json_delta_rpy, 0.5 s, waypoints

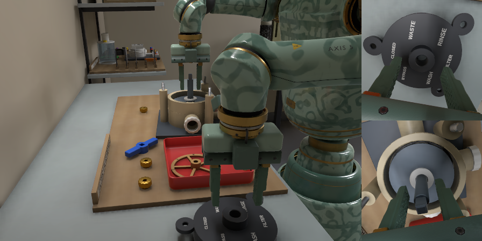R 491 7 141, 0 0 -100, -100 10 0, 38. L 489 480 81, 0 -1 -100, -99 11 0, 57. Base. Camera 622 858 372, -11 -92 -37, -99 12 -2

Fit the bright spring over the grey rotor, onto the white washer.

{"right": {"position": {"x": -8.9, "y": -22.7, "z": 64.8}, "rotation": {"roll": -0.1, "pitch": -0.1, "yaw": -0.3}}, "left": {"position": {"x": 0.1, "y": -1.0, "z": -0.1}, "rotation": {"roll": -0.4, "pitch": 0.8, "yaw": 0.2}, "grip": 0.51}, "base": {"forward": 0.2, "left": 0.4, "turn_left": 0.0}}
